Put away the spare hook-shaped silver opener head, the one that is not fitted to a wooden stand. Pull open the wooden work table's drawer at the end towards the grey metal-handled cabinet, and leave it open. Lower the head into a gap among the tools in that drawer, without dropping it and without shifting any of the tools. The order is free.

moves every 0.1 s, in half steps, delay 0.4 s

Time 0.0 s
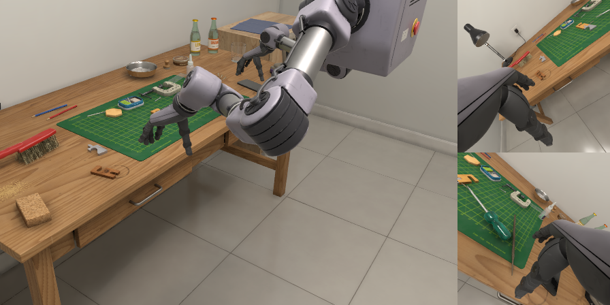C530 R529671708500600500417500555096t515488623i526605624m505606625r484606622l460602603e603629635 L468649510500600500583500445096t515512623i526395624m505394625r484394622l460398603e523587422

hold
B505500500
B516498500
B532497499
B546496499
B555495499
B556494499
B552495499
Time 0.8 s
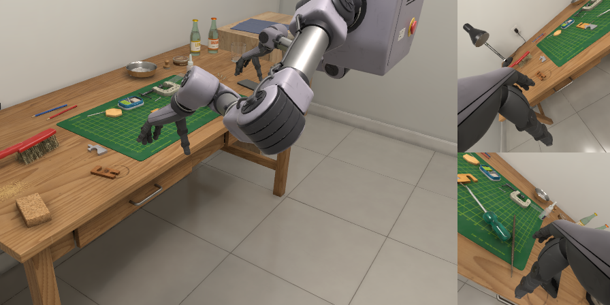C530 R526672710500600500417500555096t515488623i526605624m505606625r484606622l460602603e601629636 L465649512500600500583500445096t515512623i526395624m505394625r484394622l460398603e521587424

B544496500
B530497500
B514498500
hold
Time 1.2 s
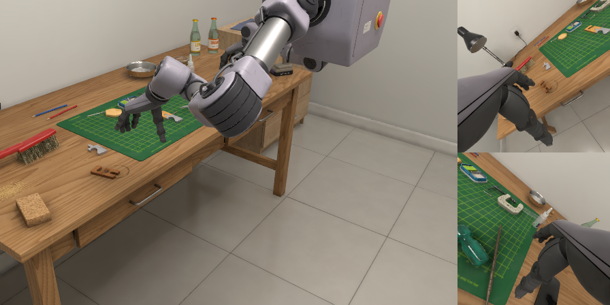C530 R509671725500600500417500556096t515488623i526605624m505606625r484606622l460602603e585629650 L447649527500600500583500444096t515512623i526395624m505394625r484394622l460398603e504587437

hold
hold
hold
hold
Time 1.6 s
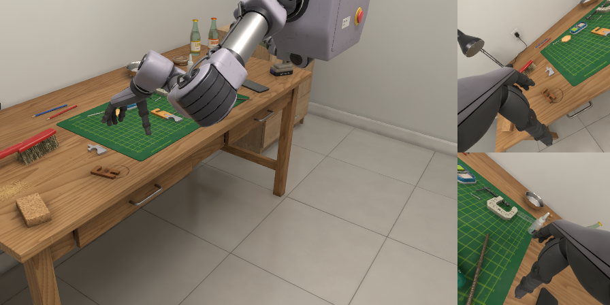C530 R500671732500600500417500555096t515488623i526605624m505606625r484606622l460602603e574629659 L438648535500600500583500444096t515512623i526395624m505394625r484394622l460398603e493587446

hold
hold
hold
L505522503509504505500t500497501i500503501m500503500r500503500l500502501
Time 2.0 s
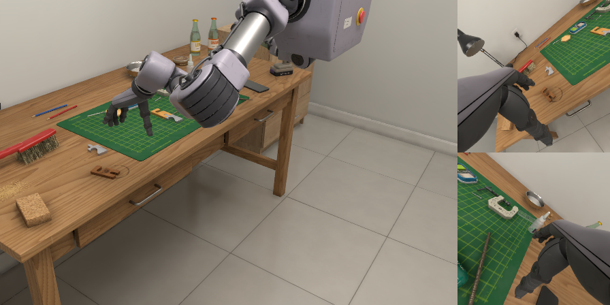C530 R501671731500600500417500555096t515488623i526605624m505606625r484606622l460602603e575629658 L439648534500600500583500444096t515512623i526395624m505394625r484394622l460398603e494587446

L512544507519506511500t500494501i499506501m500507500r501507500l501505502
L521560512526506515500t500491501i499509501m500510500r501509500l501507503
L523562513528506520500t500490500i499510500m500511500r501510500l501506503
L520562513526504523500t500489500i499510500m500511500r501510500l501505503
L522562514526502523500t500489500i499510500m500511500r501511500l501507503
